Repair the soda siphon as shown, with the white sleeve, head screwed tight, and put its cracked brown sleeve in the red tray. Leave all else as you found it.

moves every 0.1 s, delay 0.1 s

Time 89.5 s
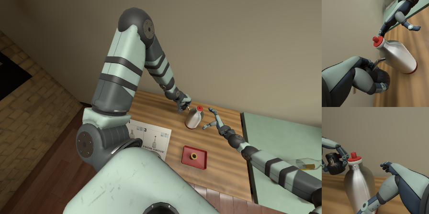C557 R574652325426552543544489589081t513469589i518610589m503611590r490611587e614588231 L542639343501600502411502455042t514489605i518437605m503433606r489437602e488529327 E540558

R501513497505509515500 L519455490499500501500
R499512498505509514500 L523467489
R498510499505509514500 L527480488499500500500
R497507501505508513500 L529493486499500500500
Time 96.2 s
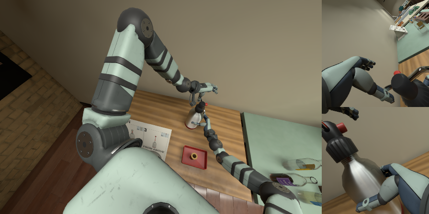C557 R565661333425517564565500576081t513485600i518587605m503587606r490585602e601613233 L573618346542590511413544478081t513512603i518411604m503410606r489410602e489531329 E540558

Rt499515504i499487503m500496500 L522500474t500497501
Rt498516504i499486503 L509500467
Rt498517504i499486503r500496501 L494499465t502497501
Rt498518504i499486503m500496500 L481500470
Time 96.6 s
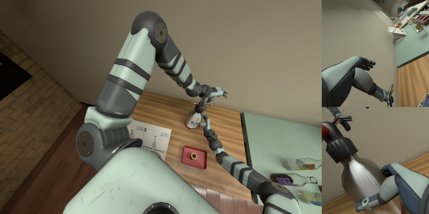C557 R565661333425517564565500576081t514485600i518587605m504586605r490585602e600613234 L582618337542590511412543479081t511511603i518411604m503410606r489410602e497531325 E540558

Rt498519505i499485503m500495501 L470500481
L465500495t502501500
Rt498520504i499483503m500494501 L466501511
Rt498522504i499482504m500493501 L473501523t500503499
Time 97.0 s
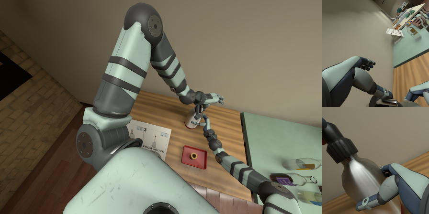C557 R565661333425517564565500576081t514486601i518587605m504586606r490585602e600613234 L572618329542590511413544479081t513507604i518411604m503410606r489410602e492528325 E540558

L485501532
Rt497522503i499479504m500491501r500494501 L500500534t498503499
Rt497522502i499477504 L516500530t498503499
Rt496524502i499476504m500490500r500493501 L527500521t497501499
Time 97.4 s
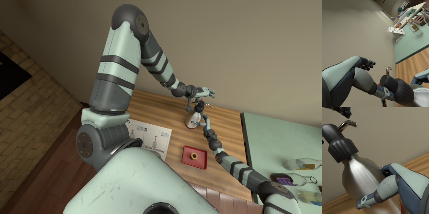C557 R565661333425517564565500576081t515488603i518589604m504587606r490586602e601613234 L566619341542590511413544479081t515510603i518411604m503410606r489410602e485530329 E540558

L533500507
Rt495525502i499475504m500489500 L533500492500500499500t497498500
L527500478t499496501
L516499469t500496501
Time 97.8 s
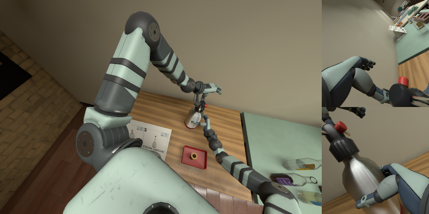C557 R565661333425517564565500576081t515489603i518589604m504587605r490586602e600613234 L578619345542590511413543478081t512513602i518411604m503410606r489410602e493533328 E540558

L501500465t502495501
Rt495524502m500489501 L487500467t503496501
L475500476t504496502e489494502
Rt496522502 L467500489t504498501
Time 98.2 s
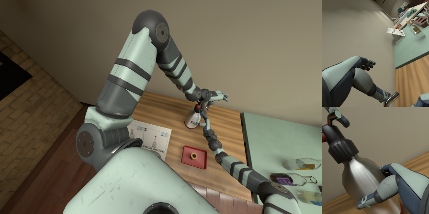C557 R564662333425517564565500576081t513489603i518588605m504587605r490586602e600613234 L580619332543590511413544479081t510507603i518411604m503410606r489410602e497530324 E540558

L464500505
L469501518t502502499
Rt496521502r500492501 L480501529
L494500534t499503499
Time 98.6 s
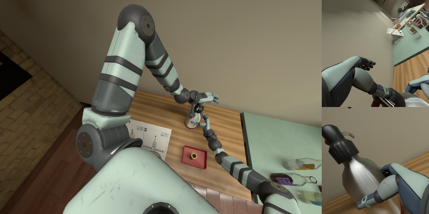C557 R565662333425517564565500576081t513489603i518588604m504587606r490586602e600614234 L567619332543590511413544478080t516503604i518411604m503410606r489410602e488529328 E540558

L509500533
Rt496523502i498474504m500488501 L522500526t497500500
L531500513t496498500
L534499499t496497500
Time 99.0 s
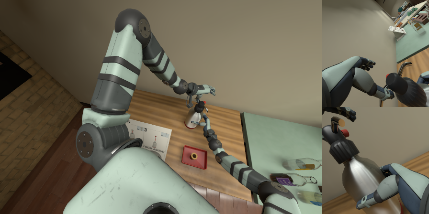C557 R565662333425517564565500576081t514489603i518588604m504587606r490586602e600613234 L569620345542590510413544478081t516508603i518411604m503410606r489410602e487532330 E540558

L531499484t496497501
Rt494522502i499473504r501492501 L522499473
L508499465
Rt495521502i499474504 L494499465t502499500
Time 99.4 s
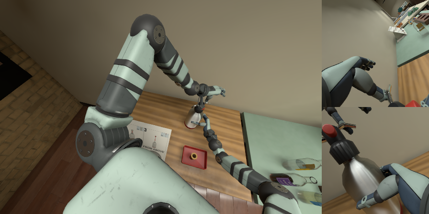C557 R565662333425517564565500576081t513488603i518588605m504587606r490586602e600613234 L582620341543590510413544478081t510507603i518411604m503410606r489410602e496533327 E540558

L479500471
L469500483t503502499
L464500497t503502500
L467500510
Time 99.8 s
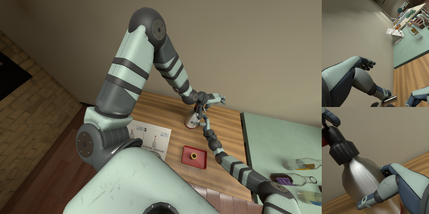C557 R564662333425517564565500576081t513488603i518588605m504587606r491585602e600613234 L575619329543590511413544478080t512503604i518411604m503410606r489410602e495529325 E540558

L475501520t501502500
Rt496520503r500491502 L485500525
L494500525
L502499523
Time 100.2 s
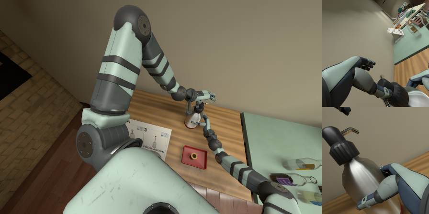C557 R565662333425517564565500576081t513488602i518588605m504587606r491585602e600613234 L565620336543590510413544478081t516505604i518411604m503410606r489410602e486530329 E540558

Rt497522503m500490501r500494501 L508499520t498500499
L508501512500500502500t497500499
L500506499499500507500t496499500
L493510489497500511500t496499500
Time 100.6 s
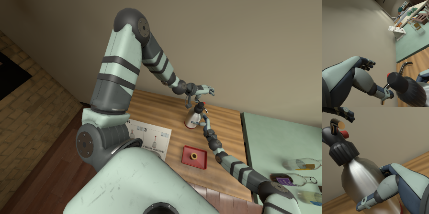C557 R565662333425517564565500576081t513487602i518586605m504586606r491584603e600613234 L567620344542590510412543478081t516507603i518411604m503410606r489410602e486531330 E540558

L491512485497500514500t498502501
L494512485497500515500t500504500
L497512486497500515500
L499511488497500514500
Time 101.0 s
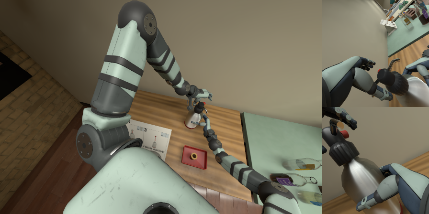C557 R565662333425517564565500576081t513487602i518586605m504586606r490584603e600613234 L564625339524597506406525477081t512509604i518411604m503410606r489410602e491526324 E540558

L500511490497500512500t500501500
L501511493498500510500
Rt498522503i498475503r500494501 L500511495498500508500
L500509496498500507500
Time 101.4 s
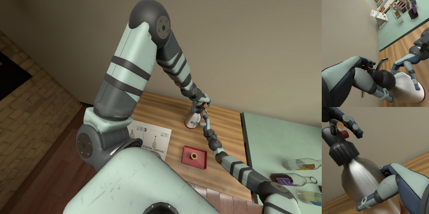C557 R565662333425517564565500576081t513487602i518586605m504586606r491584603e600613234 L563631335506600502403506476081t513510603i518411604m503410606r489410602e499525319 E540558

hold
hold
hold
L498500500t500498501i500506501m500503500r500503500
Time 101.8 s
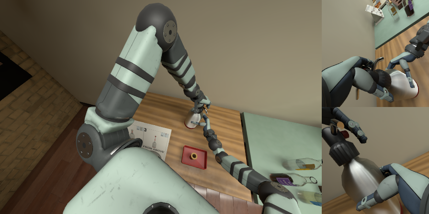C557 R565662333425517564565500576081t513487602i518586605m504586606r490585603e600613234 L563633334500600500403500476081t513510603i518411604m503410606r489410602e502526318 E540558

L497500501500501500500t500494501i500509501m500506500r500506500
L497500500t500491501i500511501m500509500r500509500
Lt500490501i500510500m500511500r500510500
Rt499522503m499490500r500493501 L499499499500501500500t500490500i500511500m500511500r500511500
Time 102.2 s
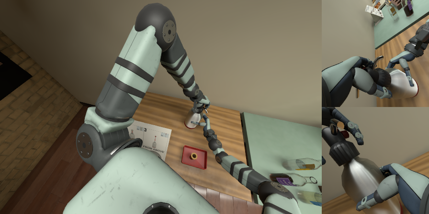C557 R565662333425517564565500576081t513487602i518586605m504586606r490585603e600613234 L562633334500600500403499477071t513503605i518422606m503418606r489418602e501526319 E540558

Lt500489500i500511500m500511500r500511500
Lt500490500i500511500m500511500r500511500
L499499500500501500500t500489500i500511500m500511500r500511500
Lt500494500i500499500m500511500r500511500
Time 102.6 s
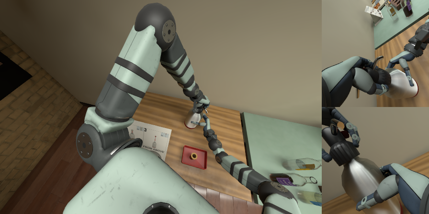C557 R565662333425517564565500576081t513487602i518586605m503586606r490584603e600613234 L562633334500600500402500478047t513492605i518433606m503431606r489432602e501526319 E540558

L499500499500502500500i500503499m500501499r500505500
L498500499500507500500t501480497i499511498m500504498
Rt499521503 L498500499500512500500t502467492i499519496m501508497r500502499
L498500499500516500500t502465490i499520495m501510497r501505499
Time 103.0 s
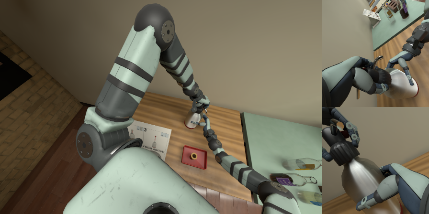C557 R565662333425517564565499576081t513487602i518586605m503586606r490584603e600613234 L562633334500600500401499485045t514490605i518434605m503432605r489437602e500527319 E540558

L499499499500518499500t501464489i500523494m501513497r501506499
L499499499500518499500
L499499499500517500500t500465489
L499499499500515500500
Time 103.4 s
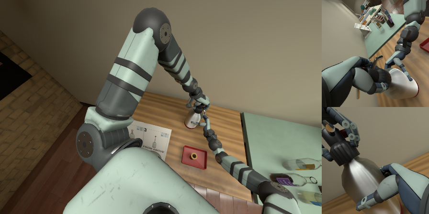C557 R565662333425517564565499576081t513487602i518586605m503586606r490584603e600613234 L562633334500600500401500510043t515489605i518435605m503433605r489438602e499529322 E540558

L499499499500514500500
L499499499500513500500
L500499499500512500500
L499499499500511500500
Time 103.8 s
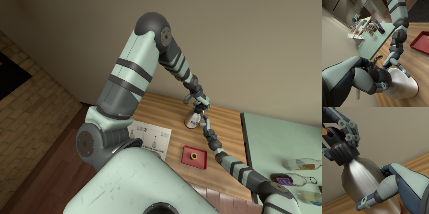C557 R565662333425517564565499576081t513487602i518586605m503586606r490584603e600613234 L562633334500600500405500530043t516489605i518435605m503433605r489439602e499531324 E540558

L499499498500511500500t497464489
L499499498500510500500
L499499498500510500500
Rt498520503i499476503m500491501 L499499499500510500500
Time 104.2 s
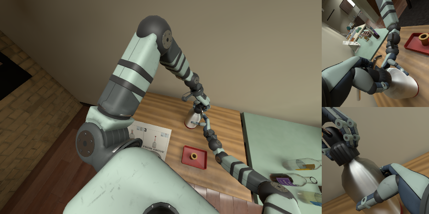C557 R565662333425517564565499576081t513487602i518586605m503586606r490584603e600613233 L562633334500600500410500543043t517489605i519435605m503433605r489440602e500533325 E540558

L499499499500510500500t495464489r501505499
L499499499500508500500
L499499498500506500500t493464489
L499499498500504500500
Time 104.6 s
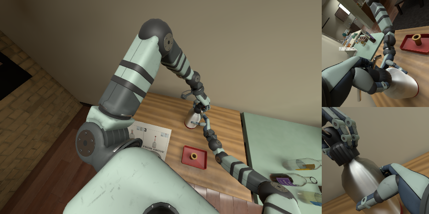C557 R565662333425517564565499576081t513487602i518586605m504586606r490584603e600613233 L561633334500600500415500553042t518489605i518435605m502434605r489440602e500535325 E540558

L499499499500504500500
L499499499500505500500t491464488
L500499499500505500500
L500499499500505500500
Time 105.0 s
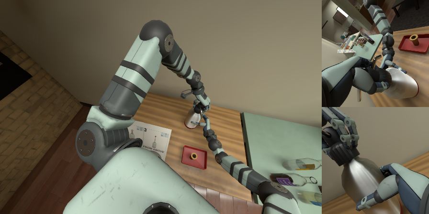C557 R565662333426517565565499576081t513487602i518586605m504586606r490584603e600614233 L561633334500600500418499557042t517489605i518435605m502434605r489440602e501536325 E540558

L500499499500505500500
L499499498500505500500t489464488m502512497
L500499498500504500500
R500499499500500500500 L500499499500500500500
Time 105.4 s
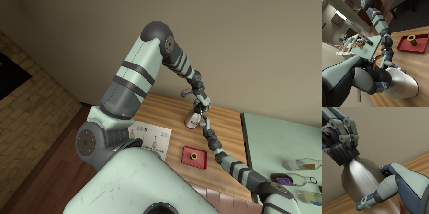C557 R565662333426517565566499575081t513487602i518586605m504586606r490584603e600614233 L561633334500600500421499561042t517489605i518435605m502434605r489441602e501536326 E540558

hold
Lt488464488
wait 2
Rt499517503i499480503m500492500r500495501
Rt499506502i500493502m500497500r500498500
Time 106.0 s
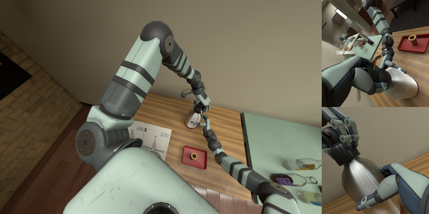C557 R565662333427517566567499575081t514487602i518586605m503586606r490584603e600614233 L562633334500600500419499559043t515489605i519435605m502434605r489440602e501536326 E540558

Rt500499500i500500501m500501500r500501500
Ri500500501 Lt488464488m503512497
Ri500501500m500501500r500501500
Rt500499500m500501500r500501500 Lt494463488i498519495
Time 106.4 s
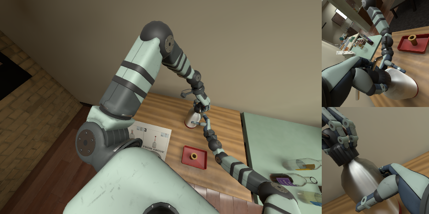C557 R566662333427517566567499575081t513486602i518588605m503588606r490585603e600614233 L561633334500600500419499559043t510491604i519437605m503434605r489439602e501536325 E540558

Rt500497499i500501500m500502499r500503500 L499499498t498463489i498517496m501511497
Rt500495497i500504497m500506496r500507498
Rt500494497i500510494m500509494r500511495 Lt501463490
Rt499494496i500512491m500514491r500509495
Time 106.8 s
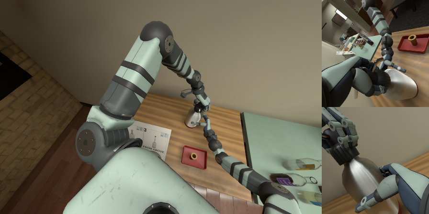C557 R565662333426517565566499575081t513483601i518592603m503592604r490590602e600613233 L561633334500600500420500559043t506491604i519438605m504434605r489438602e501536326 E540558

Rt502493495i500514488m500512492r500508494 Lt503463490
Rt501492494i500512490m500511492r500508494
Rt499493493i500507494m500507494r500511492 Lt506463489r502507498
Ri500502499m500503497
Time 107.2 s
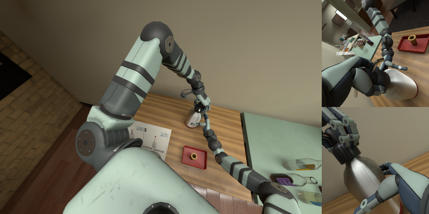C557 R565662333426517565566500575081t515475595i518606592m503606594r490601595e600613233 L561633334500600500420500560043t505491604i519438605m505433605r489437602e501536326 E540558

Rm501500500 Lt507462489i498518495m500511497
R505497494m500499501 L499494499t507463490r501506499
R511495489 L498489499
R515493485 L494485504501499500500t507462489r500506499
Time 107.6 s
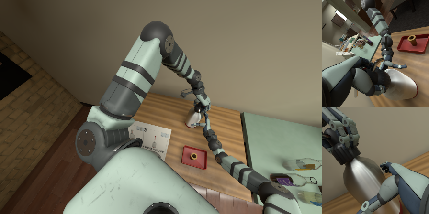C557 R565661332426517565566500575081t513471591i518608591m504609592r490609589e601613232 L561633334500600500420500560043t507491604i518437605m504433605r490437602e501536325 E540558

R516492483 L489484509501498500500
R516492483 L481486516500497500500
R516492484 L475490523500496499500t506462489
R516492484 L471494527501495499500
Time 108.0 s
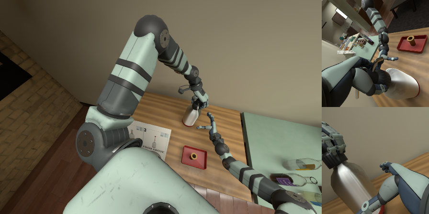C557 R572659326426517565566500575081t513470590i518608591m503609592r490609589e606609227 L557629338499600500419499558043t510491604i518437605m504433605r489438602e496533326 E540558

R516493484 L470497527501495500500
R514494485 L470496527500496500500
R511494488 L470496527500496500500
R506496493 L470496527501495500500
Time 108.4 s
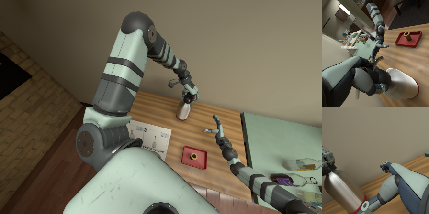C557 R579656320426517565566500575081t513470590i518608591m503609592r490609589e611605221 L544628350500600500415500553043t512491604i518436605m504433605r490438602e488533330 E540558

L470496526501495500500
L470496527500495500500
R500499498 L469497527500495500500t505463489i499520495m500511497r501505499
R500499498 L469497527500496500500
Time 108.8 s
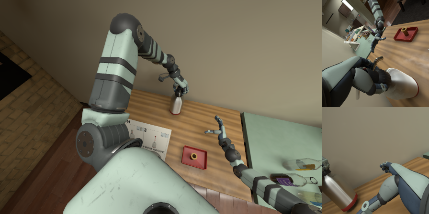C557 R581655318426517565566500575081t513470590i518608591m503609592r490609589e612604220 L532628362500600500411500546043t512491604i518436605m504433605r490438602e479535333 E540558

L471496526501496500500
L471496525501495500500
L472496524500495500500
L477498521500496500500
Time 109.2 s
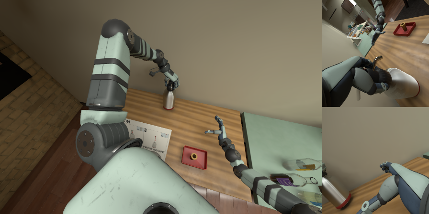C557 R581655318426517565566500575081t513470590i518608591m503609592r490609589e612604220 L519628374500600500408500540043t515490605i518436606m503434605r490439602e471539336 E540558

L482501516
L490505508501499501500t501463489i499521494
L497507501
L501506497
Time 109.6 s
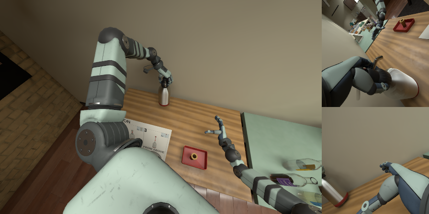C557 R582655318426517565566500575081t513470590i518608591m503609592r490609589e612604219 L511630382499600500407500536043t515490605i518436606m503434605r490439602e466545339 E540558

L501503497
L500500498
L499499498
Lt500463489
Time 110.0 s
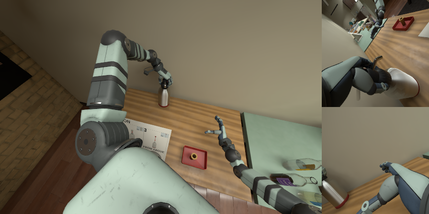C557 R582655318426517565566500575081t513470590i518608591m503609592r490609589e612604220 L511633382499600500407499536043t515490605i518436605m503434605r490439602e467547340 E540558

hold
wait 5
L500496498t499463489
hold
hold
